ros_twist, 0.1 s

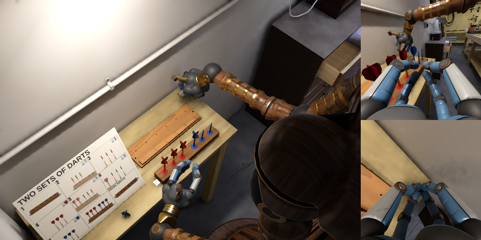R 757 -214 48, 50 1 -87, 5 -100 2, 6, tips 0 -13 179, 13 0 179, 0 13 179, -13 0 180. L 437 75 117, 39 -92 -2, -68 -30 66, 22, tips 0 21 179, 21 0 179, 0 -21 179, -21 0 179. Base. Camera 46 575 1431, 37 -40 -84, -70 -71 3

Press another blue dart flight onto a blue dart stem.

right_twist: {linear: {x: -0.109, y: 0.038, z: 0.137}, angular: {x: 0.78, y: 0.09, z: -0.08}}
right_gripper: {position: 0.000}
right_thumb: {thumb_x: 0.000, thumb_y: 0.000, thumb_z: 0.000}
right_index: {index_x: 0.000, index_y: 0.000, index_z: 0.000}
right_middle: {middle_x: 0.000, middle_y: 0.000, middle_z: 0.000}
right_ring: {ring_x: 0.000, ring_y: 0.000, ring_z: 0.000}
left_twist: {linear: {x: -0.112, y: -0.111, z: 0.154}, angular: {x: 0.34, y: -1.01, z: -0.41}}
left_gripper: {position: 0.022}
left_thumb: {thumb_x: 0.000, thumb_y: 0.000, thumb_z: 0.000}
left_index: {index_x: 0.000, index_y: 0.000, index_z: 0.000}
left_middle: {middle_x: 0.000, middle_y: 0.000, middle_z: 0.000}
left_ring: {ring_x: 0.000, ring_y: 0.000, ring_z: 0.000}
cmd_vel: {linear: {x: 0.000, y: 0.000}, angular: {z: 0.00}}
